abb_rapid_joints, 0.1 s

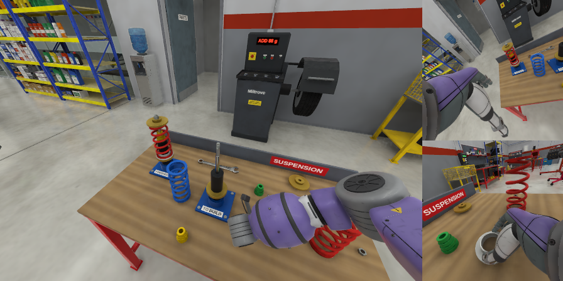R joints 95 25 -124 95 -144 99 31, 487 -218 22, 64 -15 -75, -23 -97 0, 35, tips 15 12 125, 15 81 125, 6 44 75, -10 40 66. L joints -20 76 88 122 91 -94 18, 348 425 425, 0 0 -100, -100 0 0, 96, tips 15 12 123, 21 -106 124, 4 -106 125, -13 -107 122. Torso joints 425. Base. Head 0 36. Camera 176 0 603, 81 0 -58, 0 -100 0
T_ROB_R: MoveAbsJ [95.5,24.5,-124.1,94.6,-144.2,99.3,30.7], vmax, fine, tool0;
T_ROB_R: g_MoveTo 34.8;
T_ROB_R: Set_thumb [15.2,12.4,124.6];
T_ROB_R: Set_index [15.4,80.9,125.4];
T_ROB_R: Set_middle [6.0,43.5,74.7];
T_ROB_R: Set_ring [-10.0,40.4,66.4];
T_ROB_L: MoveAbsJ [-20.0,75.7,87.7,122.5,90.8,-94.2,18.2], vmax, fine, tool0;
T_ROB_L: g_MoveTo 96.0;
T_ROB_L: Set_thumb [15.0,12.0,123.1];
T_ROB_L: Set_index [21.1,-105.6,124.2];
T_ROB_L: Set_middle [4.0,-106.2,125.3];
T_ROB_L: Set_ring [-12.6,-106.9,121.5];
Set_torso [425.0];
Set_base [0.0,0.0,0.0];
Set_head [0.0,35.6];

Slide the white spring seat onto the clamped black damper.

T_ROB_R: g_MoveTo 17.4;
T_ROB_R: Set_thumb [15.7,24.7,123.0];
T_ROB_R: Set_index [15.9,68.7,123.9];
T_ROB_R: Set_middle [6.0,43.5,71.7];
T_ROB_R: Set_ring [-10.0,40.4,63.4];
Set_base [-0.2,-0.2,0.0];
Set_head [0.1,35.6];
